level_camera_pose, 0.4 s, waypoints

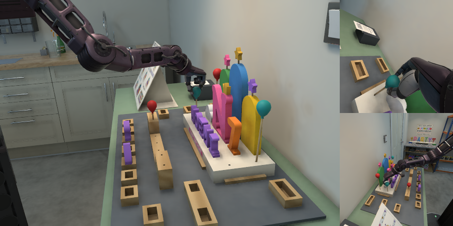R 84 316 1064, 14 98 12, 77 -18 61, 19, tips 13 17 104, 13 58 105, 5 38 52, -9 35 47, -18 35 43. Base. Camera 463, -2 36 93, 100 6 0
R521579516514598512577482561019t500500500i500500500m500500500r500500500l500500500 B500500500

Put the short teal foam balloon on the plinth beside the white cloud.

R521580516514598511577482561004t500510498i501490497
